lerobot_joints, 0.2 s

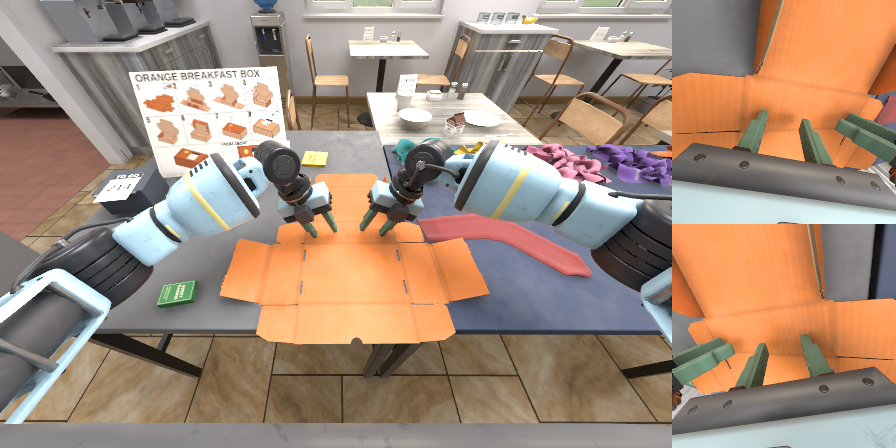R joints 110 31 -85 83 -84 71 -132, 580 -93 28, -1 38 -92, 2 -92 -38, 46. L joints 98 20 -66 80 79 -83 55, 577 31 27, 0 -38 -92, 1 -92 38, 45. Torso joints 355. Base. Head 0 48. Camera 211 0 454, 67 0 -74, 0 -100 0
{"right_j1.pos": 110.4, "right_j2.pos": 30.8, "right_j3.pos": -85.4, "right_j4.pos": 83.1, "right_j5.pos": -84.0, "right_j6.pos": 71.0, "right_j7.pos": -131.8, "right_grip.pos": 42, "left_j1.pos": 98.0, "left_j2.pos": 19.8, "left_j3.pos": -66.0, "left_j4.pos": 80.2, "left_j5.pos": 79.2, "left_j6.pos": -82.9, "left_j7.pos": 54.5, "left_grip.pos": 41, "t1.pos": 355.0, "forward.pos": 0.0, "left.pos": 0.0, "turn_left.pos": 0.0, "pan.pos": 0.0, "tilt.pos": 48.0}

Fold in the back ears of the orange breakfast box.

{"right_j1.pos": 109.4, "right_j2.pos": 30.4, "right_j3.pos": -85.7, "right_j4.pos": 82.1, "right_j5.pos": -84.5, "right_j6.pos": 70.2, "right_j7.pos": -132.6, "right_grip.pos": 42, "left_j1.pos": 97.2, "left_j2.pos": 19.5, "left_j3.pos": -66.3, "left_j4.pos": 79.2, "left_j5.pos": 78.7, "left_j6.pos": -82.1, "left_j7.pos": 53.7, "left_grip.pos": 41, "t1.pos": 354.9, "forward.pos": 0.0, "left.pos": 0.1, "turn_left.pos": 0.0, "pan.pos": 0.2, "tilt.pos": 47.9}
